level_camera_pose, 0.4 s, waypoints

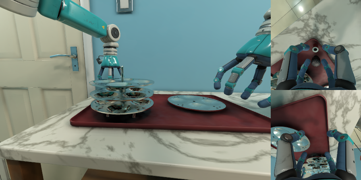R 245 62 274, -32 94 10, -85 -24 -47, 80, tips 0 -47 123, 46 0 123, 0 46 123, -47 0 123. L -109 80 535, 0 100 0, -11 0 99, 50, tips 0 32 123, 31 0 123, 0 -32 123, -31 0 123. Base. Head 22 11. Camera 141, 0 20 98, 100 0 0
R561516319468594510415476453080t500500500i500500500m500500500r500500500 L473520384500600500489500599050t500500500i500500500m500500500r500500500 B500500500 E500500

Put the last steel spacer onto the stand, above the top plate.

R561515319468594510415476453080 L472526384500600500489500599033t500491500i494500500m500509500r508500500
